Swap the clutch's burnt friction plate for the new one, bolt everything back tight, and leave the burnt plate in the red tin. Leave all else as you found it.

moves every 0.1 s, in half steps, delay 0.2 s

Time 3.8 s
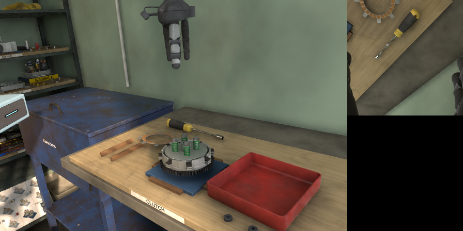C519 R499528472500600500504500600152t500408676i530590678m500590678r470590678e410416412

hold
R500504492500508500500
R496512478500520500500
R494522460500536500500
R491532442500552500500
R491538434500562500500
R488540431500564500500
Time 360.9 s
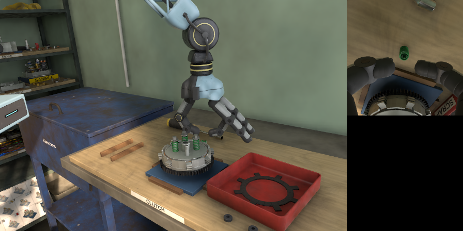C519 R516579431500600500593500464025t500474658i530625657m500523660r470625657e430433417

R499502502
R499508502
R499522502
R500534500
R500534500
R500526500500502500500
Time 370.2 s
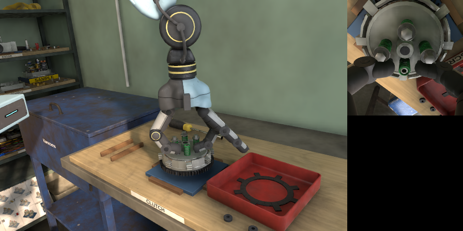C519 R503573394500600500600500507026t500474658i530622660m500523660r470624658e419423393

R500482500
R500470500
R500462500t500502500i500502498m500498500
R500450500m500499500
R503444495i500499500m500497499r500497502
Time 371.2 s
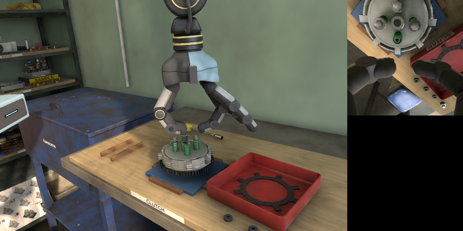C519 R509559385500600500600500507022t500476658i530621660m500521660r470625657e416421390

R561532415t500502500i500502498m500498500r500497502
R561532415t500501500i500505496m500499500r500501499
R560530414r500501500
R561532415t500502499i500503498m500498499r500498502
R561532415t500500501i500503497m500500501r500501500
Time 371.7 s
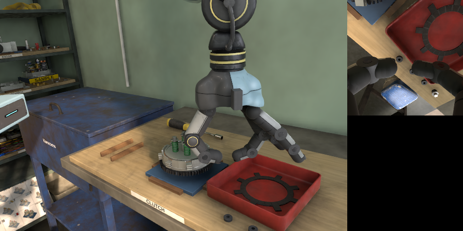C519 R525567364499600500600501507018t500477658i530621660m500519660r470624657e429435379

R561532415t500501499i500500499m500498499r500497502
R558530414t500501501i500503497m500501501r500502498
R557530417t500501500i500502498
R557530423
R546524436
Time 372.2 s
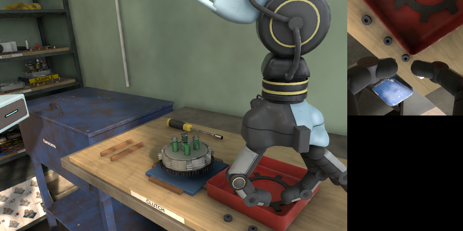C519 R540575342499600500600501507017t500478658i530624657m500518660r470623658e441454368

R533518455
R516506477
R506502492
hold
R500498500
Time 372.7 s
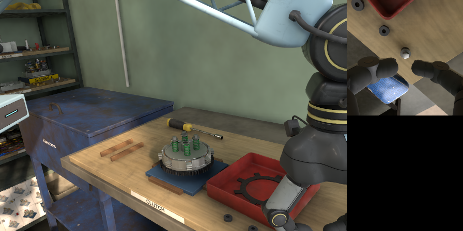C519 R548579331500600500600500507017t500478658i530624657m500519660r470624657e446466363

hold
hold
hold
R500510500
R500522500
R500528500
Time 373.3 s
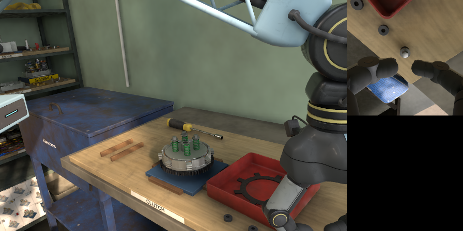C519 R548579331500600500600500507017t500478658i530624657m500519660r470624657e446466363

R500524500
R500520500
R500516500
R501510502
hold
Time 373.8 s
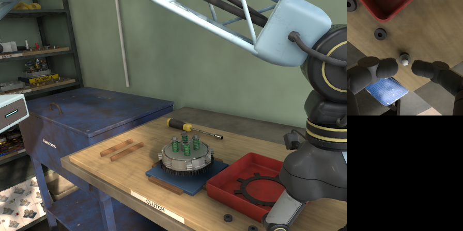C519 R548586331500600500600500507017t500478658i530624657m500519660r470624657e447469363

hold
Rt500502500m500498500
Rt500505500m500495500
Rm500495500
Rt500504500m500495500
Rt500504500m500495500
Rm500495500
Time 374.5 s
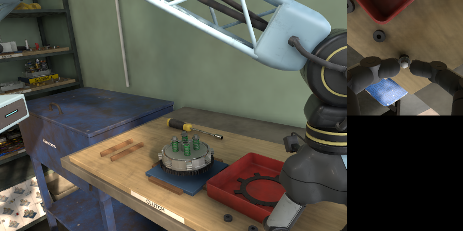C519 R548586331500600500600500507009t500482658i530624657m500515660r470624657e447469363

Rt500504500m500495500
Rt500499500m500499500
Rt500501498i500498502m500497498r500498502
Rt500502498i500494505m500495497r500494505
Rt500503498i500493506r500493506
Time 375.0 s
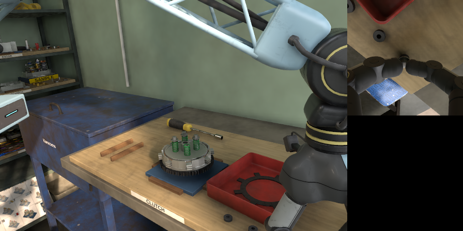C519 R548586331500600500600500507003t500484659i530624657m500511661r470624657e447469363

Rt500504498i500492506r500492506
Ri500492506r500492506
Ri500492506r500492506
Ri500492505r500492505
R500498500i500492505r500492505
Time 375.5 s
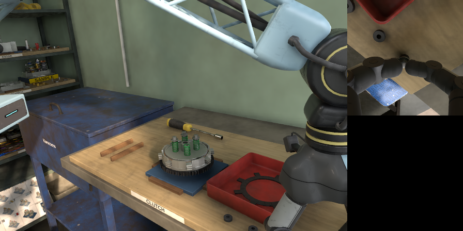C519 R548586331500600500600500507003t500484658i530614665m500510660r470614665e447469363

R500492500i500492505r500492505
R500484500i500493504r500492504
R500474500
R496468501
R487460514
